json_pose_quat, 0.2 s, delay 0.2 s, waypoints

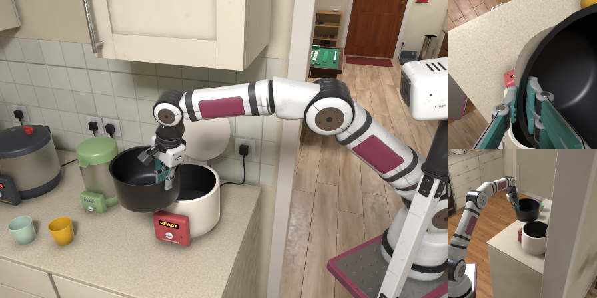R 585 563 299, 21 8 -97, 92 31 23, 11. Camera -158 760 849, 77 -39 -51, -46 -89 0
{"arm": {"position": [0.585, 0.563, 0.299], "rotation": [0.064, 0.580, 0.806, 0.093], "gripper": 0.011}}

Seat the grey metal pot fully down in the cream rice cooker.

{"arm": {"position": [0.615, 0.501, 0.298], "rotation": [0.083, 0.706, 0.698, 0.084], "gripper": 0.000}}
